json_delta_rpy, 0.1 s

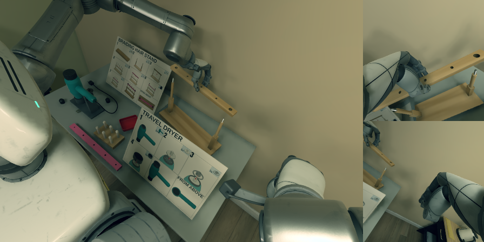R 367 -361 480, 23 -9 -97, 97 2 23, 0, tips 23 48 87, 19 51 134, 6 47 80, -10 43 71. L 660 32 332, 4 -19 -98, -100 8 -6, 24, tips 15 -28 134, 26 -69 135, 7 -69 135, -11 -47 60. Base. Camera 102 -264 861, 52 34 -78, 66 -75 11

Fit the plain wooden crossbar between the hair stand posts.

{"left": {"position": {"x": -1.6, "y": 1.0, "z": -4.7}, "rotation": {"roll": -0.1, "pitch": 0.4, "yaw": -0.2}, "grip": 0.09}}
